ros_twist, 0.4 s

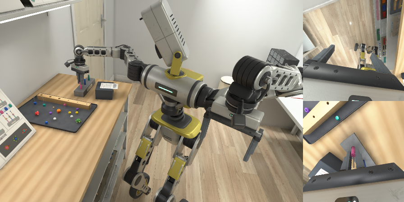R 86 -649 88, 7 4 -100, 10 -99 -3, 13. L 385 349 374, 0 0 -100, 0 -100 0, 110. Base. Camera 859 404 742, -72 -46 -52, -58 81 10

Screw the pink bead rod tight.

right_twist: {linear: {x: 0.016, y: 0.011, z: 0.005}, angular: {x: -0.04, y: 0.16, z: -1.08}}
right_gripper: {position: 0.008}
left_twist: {linear: {x: 0.000, y: 0.000, z: 0.000}, angular: {x: 0.00, y: 0.00, z: 0.00}}
left_gripper: {position: 0.110}
cmd_vel: {linear: {x: 0.000, y: 0.000}, angular: {z: 0.000}}
